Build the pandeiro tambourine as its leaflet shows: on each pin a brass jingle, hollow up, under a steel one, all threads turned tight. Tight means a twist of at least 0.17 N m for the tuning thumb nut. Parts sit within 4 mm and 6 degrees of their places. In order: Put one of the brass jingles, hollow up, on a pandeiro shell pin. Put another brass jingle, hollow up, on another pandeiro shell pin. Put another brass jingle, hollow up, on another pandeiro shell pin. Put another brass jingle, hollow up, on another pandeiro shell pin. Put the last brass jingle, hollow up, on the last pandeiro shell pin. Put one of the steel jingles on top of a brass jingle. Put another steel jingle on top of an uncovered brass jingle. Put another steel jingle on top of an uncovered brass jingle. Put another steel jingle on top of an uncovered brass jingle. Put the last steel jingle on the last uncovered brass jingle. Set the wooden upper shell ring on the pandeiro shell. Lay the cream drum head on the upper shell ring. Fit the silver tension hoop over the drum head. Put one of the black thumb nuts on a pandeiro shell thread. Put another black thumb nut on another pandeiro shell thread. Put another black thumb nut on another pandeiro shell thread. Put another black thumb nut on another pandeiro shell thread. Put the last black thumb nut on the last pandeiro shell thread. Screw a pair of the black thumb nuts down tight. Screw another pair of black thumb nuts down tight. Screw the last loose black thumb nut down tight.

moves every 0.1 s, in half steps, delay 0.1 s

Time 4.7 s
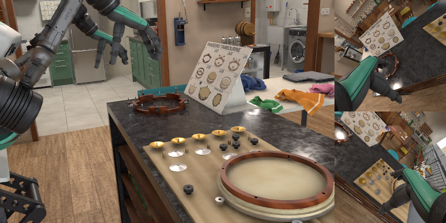C518 R479536462499600500589501546096t515488623i521606624m504606625r487607622l472604602e420548407 L445553564500600500412500453096t515512623i521394624m504394625r487393622l472396602e366535609

hold
R498492499 L498492499e506506500
R496478499e510492507 L497476497501500498500e518512497
R494460498501500498500e518484511 L497458497e521508491
R497450497e515472513 L496446499e518496486
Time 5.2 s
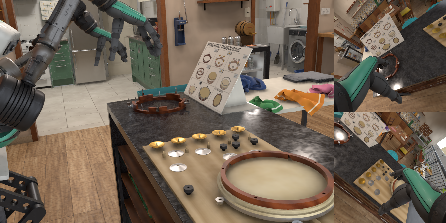C518 R478533462500600500589500546096t515488623i521606624m504606625r487607622l472604602e421547408 L444550564501600500412501453096t515512623i521394624m504394625r487393622l472396602e368536609

R499444498e514462516 L498444499e517490482
R500450500e514466518 L500452500e515488483
R501464502e511474513 L502466501e510490486
R503470503499500502500e511478513 L504470501e508494486
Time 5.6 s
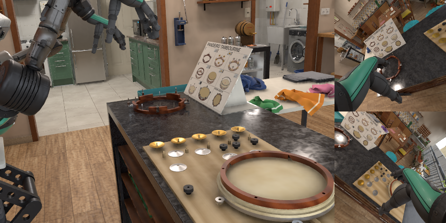C518 R478521462500600500589500546096t515488623i521606624m504606625r487607622l472604602e424540411 L444538564500600500412500453096t515512623i521394624m504394625r487393622l472396602e371534605

R503470503e509478513 L503470503e509494484
R502482501e507486510 L502482501e510506486
R502496501e508500508 L500496500e511516489
hold
